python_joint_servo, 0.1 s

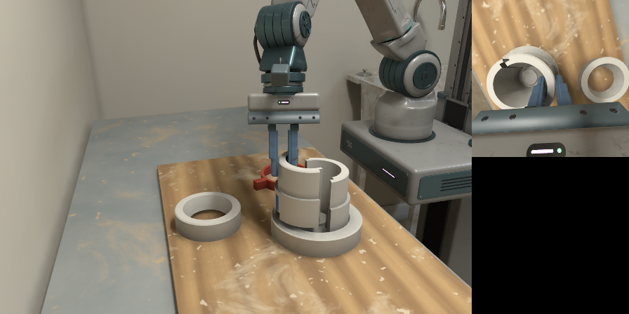R joints -3 31 40 100 -14 42 -28, 501 333 132, 8 27 -96, 96 -28 0, 16. Torso joints 504. Base. Camera 703 919 416, -19 -90 -39, -97 22 -3
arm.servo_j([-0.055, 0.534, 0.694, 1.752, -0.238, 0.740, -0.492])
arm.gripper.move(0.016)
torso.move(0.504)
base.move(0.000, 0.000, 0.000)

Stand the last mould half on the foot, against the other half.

arm.servo_j([-0.056, 0.531, 0.695, 1.759, -0.236, 0.735, -0.490])
arm.gripper.move(0.000)
